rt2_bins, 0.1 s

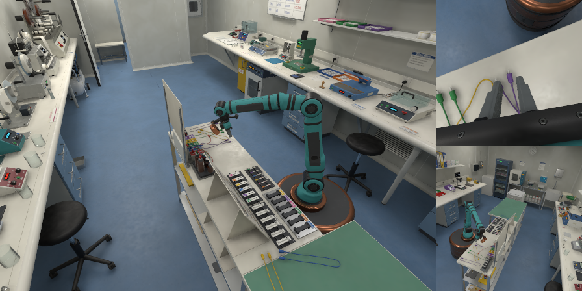R 554 -391 74, -29 2 -96, 7 100 0, 24. Camera 1104 882 981, -28 -76 -59, -94 35 -1

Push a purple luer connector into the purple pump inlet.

0 129 128 118 128 128 128 199
